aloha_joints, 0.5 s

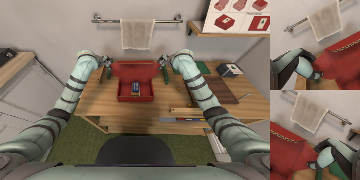R joints 41 31 -18 106 54 -94 77, 578 -154 194, 21 31 -93, 98 -12 18, 31, tips 13 17 104, 18 61 106, 3 61 106. L joints 39 27 -15 108 52 -98 79, 569 153 194, 21 -31 -93, -97 -16 -17, 30, tips 13 -18 105, 18 -61 106, 3 -61 105. Torso joints 286. Base. Head 0 50. Camera 111 0 584, 58 0 -82, 0 -100 0
[0.682, 0.479, -0.264, 1.888, 0.914, -1.714, 1.378, 0.38, 0.013, -0.018, 0.105, 0.018, -0.061, 0.106, 0.003, -0.061, 0.105, 0.711, 0.537, -0.310, 1.851, 0.937, -1.632, 1.350, 0.38, 0.013, 0.017, 0.104, 0.018, 0.061, 0.106, 0.003, 0.061, 0.106, 0.286, 0.000, 0.000, 0.000, 0.002, 0.874]

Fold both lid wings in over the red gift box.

[0.683, 0.478, -0.265, 1.883, 0.912, -1.710, 1.375, 0.36, 0.013, -0.022, 0.106, 0.018, -0.067, 0.107, 0.003, -0.058, 0.106, 0.713, 0.535, -0.312, 1.846, 0.934, -1.629, 1.349, 0.39, 0.013, 0.017, 0.104, 0.018, 0.061, 0.106, 0.003, 0.061, 0.105, 0.286, 0.000, 0.000, 0.000, 0.001, 0.874]
